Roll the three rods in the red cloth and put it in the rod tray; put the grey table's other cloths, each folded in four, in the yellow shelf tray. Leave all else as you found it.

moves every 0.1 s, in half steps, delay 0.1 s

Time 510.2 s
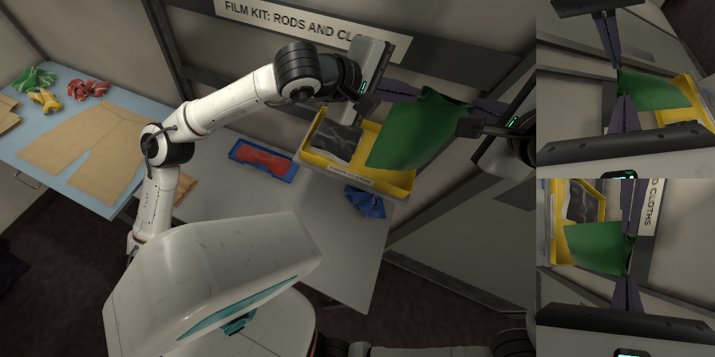C561 R595581331531553579523415548003e589603232 L571584342588539526476585453003e449599326

hold
hold
hold
hold
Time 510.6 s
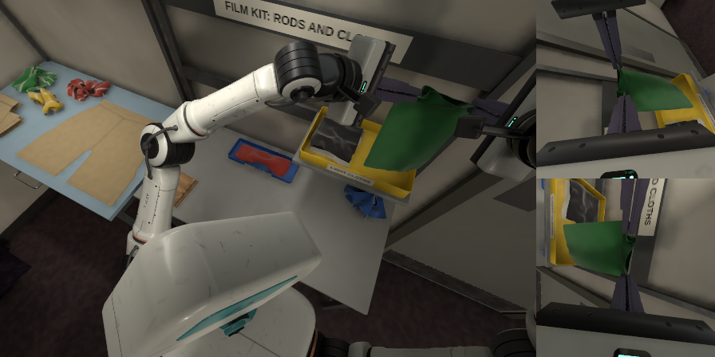C561 R595581331531553579523415548003e589603232 L571584342588539526476585453003e449599326

hold
hold
hold
hold
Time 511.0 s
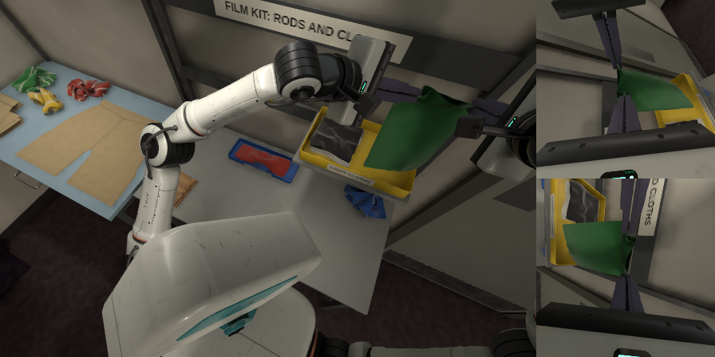C561 R595581331531553579523415548003e589603232 L571584342588539526476585453003e449599326

hold
hold
R500502498498502498500 L498504502498500498500
R497504496498504498500 L498506502498502498500
R495506497500506498500 L498508502498504498500
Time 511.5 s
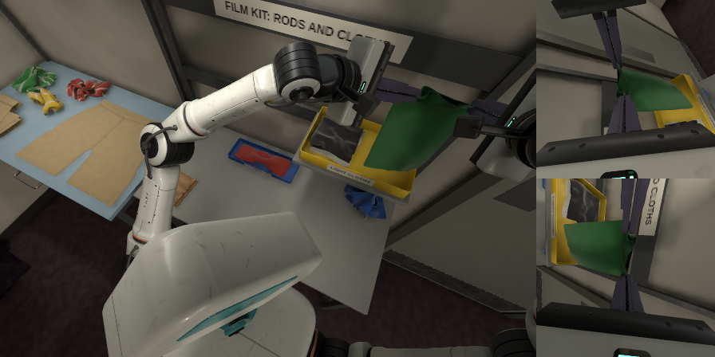C561 R595581331532553578523416548003e589602232 L571584342588539526477585452003e449600326

R497510495500506500500 L498508502500506500500
R496510493500508500500 L498510502500508500500
R495512495500508500500 L499510504500510500500
R493514495500510500500 L497512505502510502500
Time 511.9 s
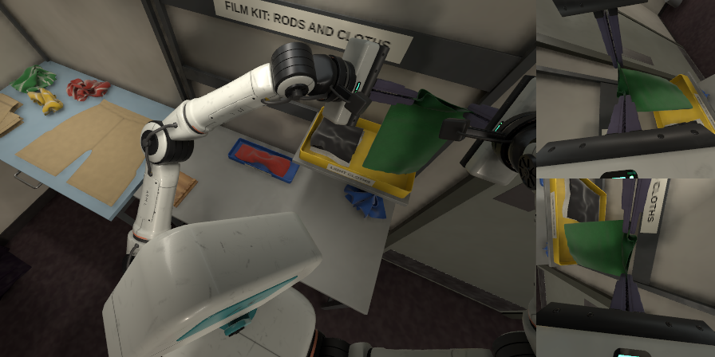C561 R594583330537553576526415547002e589602231 L570586343590539521474584453003e448602329

R495516495500510502500 L497516505502510502500
R493516495500510502500e496496491 L499518504500510500500
R493520495500512500500 L499520506500510500500
R491522496500512500500 L499522506502510500500
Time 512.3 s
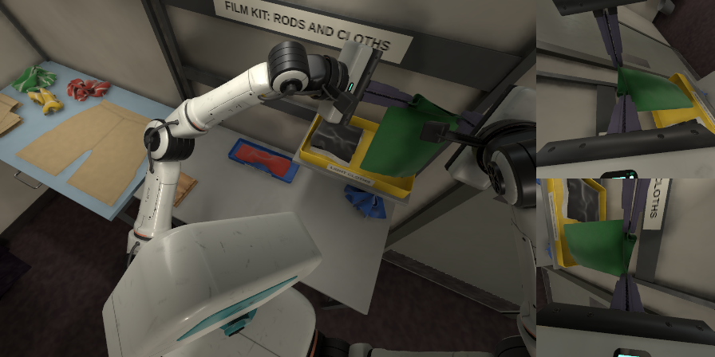C561 R593587329542553574530415544002e589602230 L570589344591539514471585456003e447605333

R493526497500510500500 L499524506500510500500
R498528500500508500500 L502526508500510502500
R499532506500506500500 L504530511500508502500
R502532512498504502500 L505530515
